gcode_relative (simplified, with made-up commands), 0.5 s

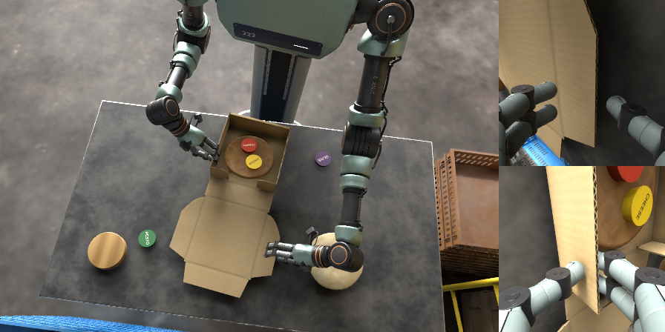R 351 -124 78, 11 60 -79, -7 80 60, 0, tips 0 -6 144, 12 9 147, -12 10 146. L 588 147 47, 7 -71 -70, 7 71 -70, 44, tips 0 31 146, 12 -30 147, -12 -30 147. Base. Camera 781 82 1172, -37 -7 -93, -26 96 3

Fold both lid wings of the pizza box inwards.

T1 G91 G1 X-2.8 Y0.6 Z7.8 A-0.1 B-2.8 C-0.1 S0.4
T2 G91 G1 X-3.5 Y-23.4 Z0.2 A0.0 B0.0 C0.2 S43.9
